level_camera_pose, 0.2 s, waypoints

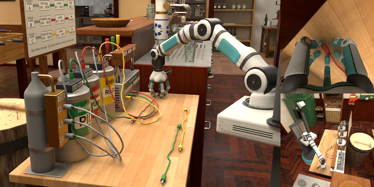R 110 529 1881, 3 99 12, -27 12 -96, 44, tips 0 -31 146, 28 -9 147, 17 24 147, -18 24 147, -29 -9 147. Base. Camera 547, 0 27 96, 100 0 0
R528632720503599512473512404044t500500500i500500500m500500500r500500500l500500500 B500500500

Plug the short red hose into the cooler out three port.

R527633720503599512473512404030t500509500i493502500m497497500r504494500l507502500
